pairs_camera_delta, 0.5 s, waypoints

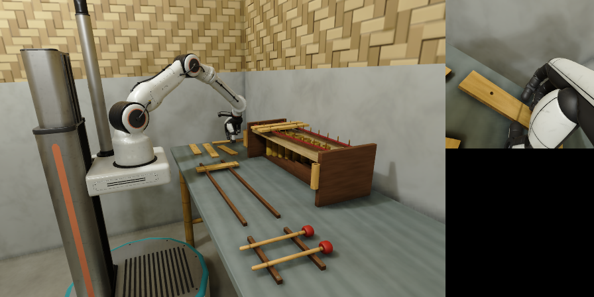R 50 -42 1634, 4 96 29, -23 -27 93, 29, tips 23 31 155, 23 102 157, 9 62 105, -14 57 94, -30 56 84. Base. Camera 434, -4 -96 -29

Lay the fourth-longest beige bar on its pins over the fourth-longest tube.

position x=+1 y=+2 z=+0 rotation rx=-0.1 ry=+0.8 rz=+0.2 grip=-12 thumb thumb_x=+1 thumb_y=+10 thumb_z=+0 index index_x=+1 index_y=-10 index_z=+0 middle middle_x=-1 middle_y=+0 middle_z=+0 ring ring_x=+0 ring_y=+0 ring_z=-1 little little_x=+0 little_y=+0 little_z=+0 | base forward=+0 left=+0 turn_left=+0.0
